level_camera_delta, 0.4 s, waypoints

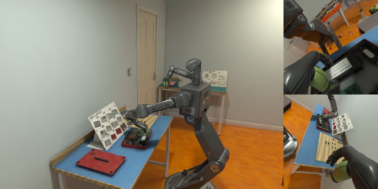R 285 561 2151, 0 100 0, -68 0 -73, 14, tips 15 32 124, 24 62 126, 7 62 125, -10 40 66, -21 39 60. L 19 838 1537, 15 99 -2, -96 15 23, 41, tips 15 -18 124, 23 -74 125, 6 -74 125, -10 -43 56, -22 -42 50. Base. Camera 877, 0 29 96, 100 0 0

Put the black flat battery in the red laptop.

R500500500500500500501t500501500i500499500m500500501r500500499l500500499 L499504500501500502485t505449476i498526492m499525490r500501501l501500500 B500500500
